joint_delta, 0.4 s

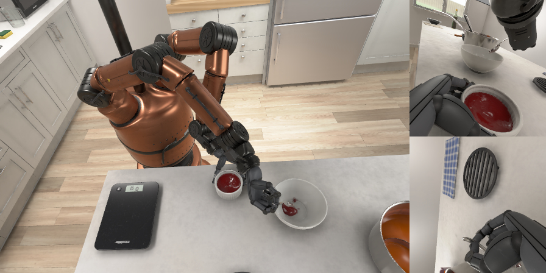R joints -34 67 -35 73 75 -27 100, 751 -89 163, 99 2 17, 15 -53 -84, 0, tips 15 33 90, 16 41 91, 5 37 52, -9 36 47. L joints -9 64 11 113 15 -67 42, 565 -60 32, 59 -69 -42, -76 -65 0, 81, tips 13 12 102, 17 -84 106, 3 -81 105, -11 -79 102. Torso joints 150. Camera 840 -347 709, -53 41 -75, 70 71 -11

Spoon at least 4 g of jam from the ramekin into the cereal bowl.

R520469546482638475463500t503510495i503489492r500500500 L500499500500500501500499t500502498i500498499m500498500r500498500
